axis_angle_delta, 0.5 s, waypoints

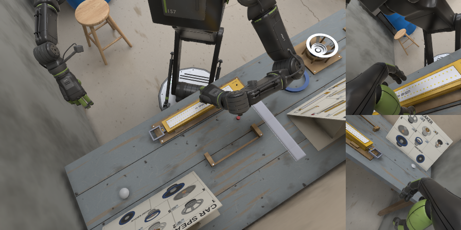R 461 -332 156, 0 0 -100, 71 70 0, 42, tips 15 18 124, 23 75 125, 6 75 125, -10 41 66, -21 39 60. L 333 165 100, -4 -5 -100, 58 81 -6, 59, tips 15 -10 124, 24 -83 125, 6 -84 125, -10 -40 66, -21 -39 60. Base. Camera 743 180 951, -34 -17 -93, -25 96 -8

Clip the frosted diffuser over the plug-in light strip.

right position: 0.0 0.0 0.0; rotation: -0.93 0.18 -0.31 0.1; thumb: 0.0 0.0 0.0; index: 0.0 0.0 0.0; ring: 0.0 0.0 0.0; little: 0.0 0.0 0.0
left position: 0.5 11.6 -0.1; rotation: 0.03 -0.01 1.00 32.7; gripper: 5.9; thumb: 0.0 0.0 0.0; index: 0.0 0.0 0.0; ring: 0.0 0.0 0.0; little: 0.1 0.0 0.0
base: 0.0 0.0 0.0
